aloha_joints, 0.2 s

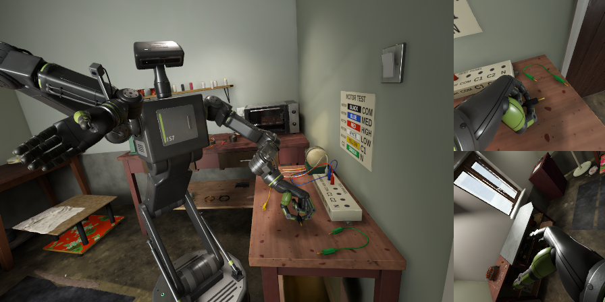R joints -21 133 29 139 -119 110 47, 409 -402 402, 89 -44 -14, -46 -84 -28, 96, tips 15 -12 123, 21 106 124, 4 106 125, -13 107 122, -28 104 102. L joints 47 30 -67 98 10 -79 115, 568 112 22, 33 -33 -88, -73 -68 -1, 1, tips 18 -34 106, 19 -57 108, 6 -44 66, -9 -40 59, -21 -40 53. Torso joints 400. Base. Camera 908 -408 449, -76 59 -27, 64 76 -13
[0.819, 0.519, -1.162, 1.712, 0.175, -1.377, 2.001, 0.01, 0.018, -0.034, 0.106, 0.019, -0.057, 0.108, 0.006, -0.044, 0.066, -0.009, -0.040, 0.059, -0.021, -0.040, 0.053, -0.366, 2.323, 0.514, 2.420, -2.076, 1.921, 0.813, 1.00, 0.015, -0.012, 0.123, 0.021, 0.106, 0.124, 0.004, 0.106, 0.125, -0.013, 0.107, 0.122, -0.028, 0.104, 0.102, 0.400, 0.000, 0.000, 0.000]

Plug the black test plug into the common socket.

[0.915, 0.581, -1.192, 1.756, 0.273, -1.446, 1.834, 0.00, 0.018, -0.035, 0.105, 0.019, -0.055, 0.107, 0.006, -0.044, 0.066, -0.010, -0.042, 0.059, -0.021, -0.041, 0.054, -0.370, 2.323, 0.513, 2.421, -2.078, 1.921, 0.817, 1.00, 0.015, -0.012, 0.123, 0.021, 0.106, 0.124, 0.004, 0.106, 0.125, -0.013, 0.107, 0.122, -0.028, 0.104, 0.102, 0.401, 0.000, 0.000, 0.000]
